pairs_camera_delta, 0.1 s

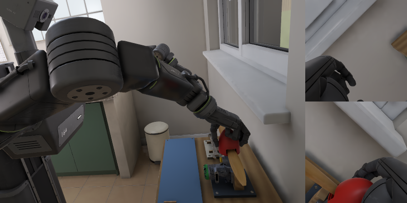R 211 112 571, 20 92 33, 97 -13 -21, 48, tips 11 7 104, 21 68 105, 5 68 105, -9 36 47, -19 35 43. L 157 -65 979, 15 94 31, -98 10 17, 15, tips 14 -20 90, 14 -58 91, 5 -37 62, -8 -34 55, -18 -33 50. Base. Camera 448, -15 -94 -31

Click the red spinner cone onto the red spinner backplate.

R: position x=+2 y=+14 z=+4 rotation rx=-0.1 ry=-0.1 rz=+0.4 grip=-15 thumb thumb_x=+4 thumb_y=+35 thumb_z=-8 index index_x=-2 index_y=-19 index_z=-4 middle middle_x=+0 middle_y=-17 middle_z=-4 ring ring_x=+0 ring_y=-1 ring_z=+0 little little_x=+0 little_y=+0 little_z=+0 | L: position x=+2 y=+1 z=+0 rotation rx=+0.0 ry=+0.0 rz=+0.1 grip=+1 thumb thumb_x=+0 thumb_y=+0 thumb_z=+0 middle middle_x=+0 middle_y=+0 middle_z=-1 ring ring_x=+0 ring_y=+1 ring_z=+0 little little_x=+1 little_y=+0 little_z=-1 | base forward=+0 left=+0 turn_left=+0.0
